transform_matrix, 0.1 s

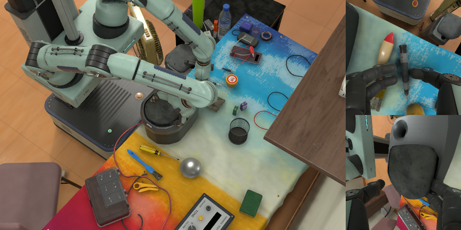R 573 -104 881, -56 -11 -82, 83 2 -56, 93, tips 0 -59 177, 15 58 178, -15 56 179. L 565 185 688, 0 -1 -100, -41 91 -1, 28, tips 0 26 158, 15 -25 160, -15 -24 160. Camera 1104 -688 2341, -30 35 -89, 82 58 -4
right matrix: -0.079 0.827 -0.557 0.573 0.994 0.023 -0.108 -0.104 -0.077 -0.562 -0.824 0.881; gripper: 0.093; thumb: 0.000 -0.059 0.177; index: 0.015 0.058 0.178; middle: -0.015 0.056 0.179
left matrix: -0.912 -0.411 0.000 0.565 -0.411 0.912 -0.006 0.185 0.002 -0.005 -1.000 0.688; gripper: 0.028; thumb: 0.000 0.026 0.158; index: 0.015 -0.025 0.160; middle: -0.015 -0.024 0.160

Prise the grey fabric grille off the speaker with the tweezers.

right matrix: -0.080 0.828 -0.555 0.574 0.994 0.022 -0.110 -0.104 -0.079 -0.560 -0.825 0.881; gripper: 0.094; thumb: 0.000 -0.058 0.177; index: 0.014 0.058 0.178; middle: -0.016 0.057 0.179
left matrix: -0.910 -0.415 0.000 0.566 -0.415 0.910 0.001 0.186 0.000 0.001 -1.000 0.687; index: 0.015 -0.024 0.160; middle: -0.015 -0.025 0.160
